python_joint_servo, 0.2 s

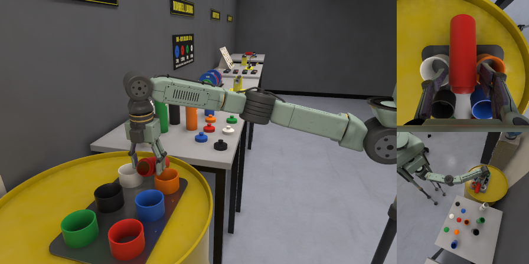R joints -10 99 -79 42 86 -106 -53, 810 340 72, 1 -5 -100, -96 -26 0, 72. Torso joints 617. Base. Camera 342 811 452, 48 -79 -39, -85 -52 0
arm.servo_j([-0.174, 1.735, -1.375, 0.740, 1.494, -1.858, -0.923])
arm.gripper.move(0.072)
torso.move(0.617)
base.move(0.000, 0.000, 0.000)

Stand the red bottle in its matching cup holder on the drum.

arm.servo_j([-0.170, 1.732, -1.373, 0.745, 1.493, -1.856, -0.921])
arm.gripper.move(0.040)
